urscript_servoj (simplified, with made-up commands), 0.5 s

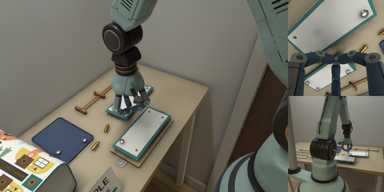R joints -5 22 122 -2 28 -27, 386 37 72, -1 0 -100, 83 56 -1, 10, tips 0 -13 132, 11 6 132, -12 7 131. Torso joints 279. Base. Camera 12 346 540, 54 -54 -65, -72 -69 -3
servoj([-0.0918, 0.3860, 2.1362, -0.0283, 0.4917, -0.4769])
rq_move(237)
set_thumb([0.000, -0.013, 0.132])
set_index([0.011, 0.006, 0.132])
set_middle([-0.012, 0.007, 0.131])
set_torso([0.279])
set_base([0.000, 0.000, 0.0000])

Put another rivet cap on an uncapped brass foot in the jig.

servoj([0.0546, 0.3759, 2.2127, 0.0242, 0.4274, -0.3031])
rq_move(255)
set_thumb([0.000, -0.010, 0.130])
set_index([0.007, 0.004, 0.129])
set_middle([-0.007, 0.004, 0.129])
